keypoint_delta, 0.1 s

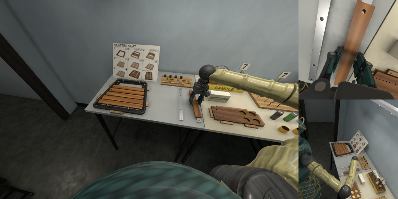R 330 560 545, 0 100 0, 100 0 -9, 46. Base. Head -18 45. Camera 592, 0 71 71, 100 0 0

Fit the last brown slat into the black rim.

R500505500499500500499500500 B500500500 E501500
